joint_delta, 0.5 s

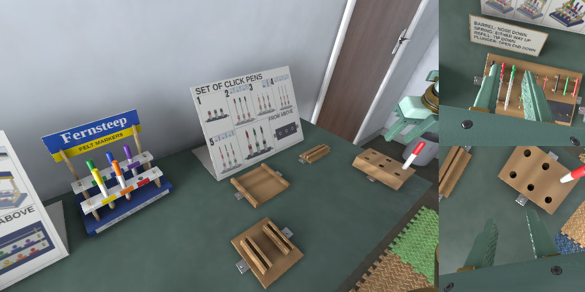R joints 78 120 -67 98 119 -82 48, 311 -694 180, 25 -22 -94, -68 -74 -1, 36. L joints 105 100 -65 127 128 -107 62, 416 443 242, 42 0 -91, 0 -100 0, 26. Torso joints 205. Base. Head -33 37. Camera 200 -48 483, 67 -44 -60, -55 -84 0

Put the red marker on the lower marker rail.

R529493452326522494391500 L500500500500499500500500 B500500500 E501500
